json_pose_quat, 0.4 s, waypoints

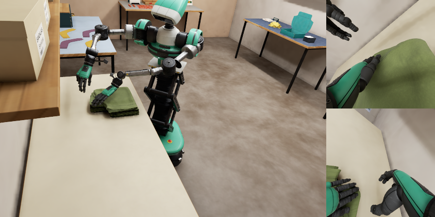R 617 -328 982, 2 -10 -99, 99 14 0, 72, tips 15 3 124, 24 90 126, 6 90 126, -10 40 66, -21 39 60. L 529 -240 833, 11 4 -99, -85 53 -7, 30, tips 56 -104 74, 27 -144 97, 4 -153 102, -18 -144 97, -40 -123 85. Base. Camera 1709 512 1748, -80 -23 -56, -34 94 9
{"right": {"position": [0.617, -0.328, 0.982], "rotation": [0.040, 0.654, 0.755, -0.033], "gripper": 0.072, "thumb": [0.015, 0.003, 0.124], "index": [0.024, 0.090, 0.126], "middle": [0.006, 0.090, 0.126], "ring": [-0.010, 0.040, 0.066], "little": [-0.021, 0.039, 0.060]}, "left": {"position": [0.529, -0.240, 0.833], "rotation": [0.060, -0.486, 0.872, -0.009], "gripper": 0.030, "thumb": [0.056, -0.104, 0.074], "index": [0.027, -0.144, 0.097], "middle": [0.004, -0.153, 0.102], "ring": [-0.018, -0.144, 0.097], "little": [-0.040, -0.123, 0.085]}, "base": [0.000, 0.000, 0.000]}

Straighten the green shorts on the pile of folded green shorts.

{"right": {"rotation": [0.040, 0.653, 0.755, -0.033], "thumb": [0.015, 0.004, 0.124], "ring": [-0.010, 0.041, 0.066], "little": [-0.021, 0.039, 0.059]}, "left": {"position": [0.531, -0.243, 0.822], "rotation": [0.073, -0.489, 0.869, -0.023], "gripper": 0.029, "thumb": [0.055, -0.104, 0.074], "index": [0.027, -0.144, 0.096], "middle": [0.005, -0.153, 0.102], "ring": [-0.018, -0.145, 0.098], "little": [-0.040, -0.123, 0.086]}}
